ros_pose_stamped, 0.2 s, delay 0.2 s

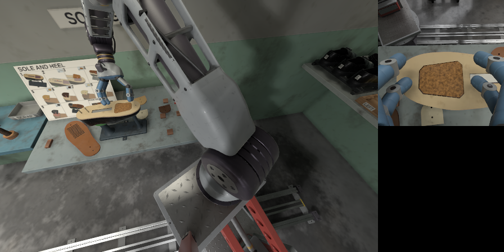R 760 158 240, -57 27 -77, 42 91 1, 86, tips 18 -52 147, 18 50 147, -18 51 147, -18 -50 147. Base. Camera 241 148 644, 45 -33 -83, -60 -80 0
pose: {position: {x: 0.7602, y: 0.1585, z: 0.2398}, orientation: {x: -0.200, y: -0.920, z: -0.075, w: 0.328}}
gripper: {position: 0.0860}
thumb: {thumb_x: 0.0184, thumb_y: -0.0522, thumb_z: 0.1470}
index: {index_x: 0.0184, index_y: 0.0499, index_z: 0.1467}
middle: {middle_x: -0.0184, middle_y: 0.0506, middle_z: 0.1472}
ring: {ring_x: -0.0184, ring_y: -0.0499, ring_z: 0.1467}
base: {forward: 0.0000, left: 0.0000, turn_left: 0.000}

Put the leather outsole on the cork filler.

pose: {position: {x: 0.7866, y: 0.1803, z: 0.2424}, orientation: {x: -0.167, y: -0.937, z: -0.085, w: 0.294}}
gripper: {position: 0.0985}
thumb: {thumb_x: 0.0184, thumb_y: -0.0576, thumb_z: 0.1470}
index: {index_x: 0.0184, index_y: 0.0565, index_z: 0.1467}
middle: {middle_x: -0.0184, middle_y: 0.0563, middle_z: 0.1471}
ring: {ring_x: -0.0184, ring_y: -0.0563, ring_z: 0.1466}
base: {forward: -0.0001, left: -0.0001, turn_left: -0.001}
